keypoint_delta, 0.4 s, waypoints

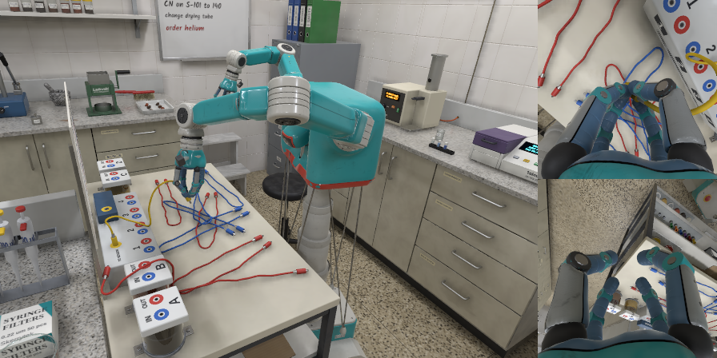R -195 404 1577, -28 96 -7, 24 0 -97, 34, tips 0 -24 124, 24 0 123, 0 24 123, -24 0 123. L -203 467 844, -5 97 -25, -77 -20 -60, 4, tips 0 10 121, 2 0 122, 0 -7 122, -18 0 123. Base. Camera 649, 2 44 90, 100 -4 0

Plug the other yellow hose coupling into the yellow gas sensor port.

R500499500499501504501501495i500500500m500500500r500500500 L453491551450490506438494504t500478483i468500467m500535467r537500471 B500500500
